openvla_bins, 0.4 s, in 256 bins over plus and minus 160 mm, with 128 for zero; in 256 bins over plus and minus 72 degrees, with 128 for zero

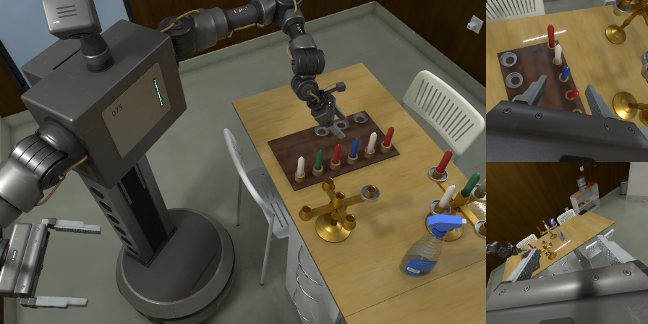R -260 171 672, 97 13 21, -1 87 -49, 110. L 331 -122 1357, 67 54 50, -18 78 -60, 74. Camera 1195, -6 -62 -78

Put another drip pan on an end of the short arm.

128 128 128 128 128 128 255 115 95 193 127 121 119 173
